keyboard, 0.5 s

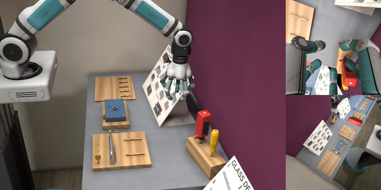R 152 632 1073, -1 100 0, 88 1 -47, 57, tips 0 -39 146, 34 -11 146, 21 29 146, -21 29 146, -34 -11 146. Base. Camera 1713, 1 51 86, 100 -2 0

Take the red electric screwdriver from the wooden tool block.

> d79 s63 e30 z5
